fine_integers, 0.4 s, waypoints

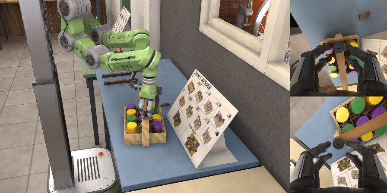R 341 -532 181, -1 0 -100, 59 81 0, 37, tips 18 -27 146, 18 27 146, -18 26 146, -18 -26 146. L 368 -271 181, -1 0 -100, 94 -33 -1, 37, tips 19 27 147, 18 -26 147, -18 -26 146, -18 26 146. Base. Camera 72 -1545 841, 21 85 -48, 97 -24 -1
34084,-53214,18081,-9686,-29825,18,3749,1803,-2663,14640,1842,2686,14613,-1842,2590,14644,-1842,-2605,14613,36787,-27143,18107,-25592,-18101,75,3739,1858,2690,14658,1842,-2649,14668,-1842,-2607,14625,-1842,2608,14632,0,0,0

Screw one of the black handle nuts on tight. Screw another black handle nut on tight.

34346,-51578,18111,4837,-31021,-40,3731,1803,-2646,14637,1842,2681,14610,-1842,2566,14650,-1842,-2585,14619,38370,-26894,18085,-14807,-27682,33,3763,1858,2772,14650,1842,-2658,14661,-1842,-2502,14611,-1842,2505,14617,-5,-72,-4
